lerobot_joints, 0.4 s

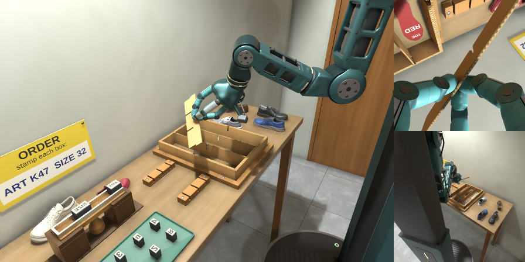R joints -9 -1 118 -15 -105 -16, 497 31 1002, 78 7 -62, 54 41 73, 0, tips 0 -11 152, 6 4 151, -6 4 152. Torso joints 813. Base. Camera 312 728 1356, 23 -84 -49, -97 -23 -6
{"j1.pos": -9.3, "j2.pos": -0.7, "j3.pos": 118.4, "j4.pos": -15.0, "j5.pos": -104.7, "j6.pos": -16.1, "grip.pos": 0, "thumb_x.pos": 0.0, "thumb_y.pos": -10.9, "thumb_z.pos": 152.3, "index_x.pos": 6.1, "index_y.pos": 3.5, "index_z.pos": 151.0, "middle_x.pos": -6.1, "middle_y.pos": 3.5, "middle_z.pos": 151.8, "t1.pos": 812.9, "forward.pos": 0.0, "left.pos": 0.0, "turn_left.pos": 0.0}

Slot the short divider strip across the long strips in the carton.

{"j1.pos": -13.2, "j2.pos": -2.4, "j3.pos": 118.3, "j4.pos": -37.6, "j5.pos": -99.3, "j6.pos": -44.6, "grip.pos": 0, "thumb_x.pos": 0.0, "thumb_y.pos": 2.0, "thumb_z.pos": 145.8, "index_x.pos": -8.1, "index_y.pos": -4.3, "index_z.pos": 141.8, "middle_x.pos": 7.6, "middle_y.pos": -3.1, "middle_z.pos": 143.5, "t1.pos": 812.9, "forward.pos": 0.0, "left.pos": 0.0, "turn_left.pos": 0.0}
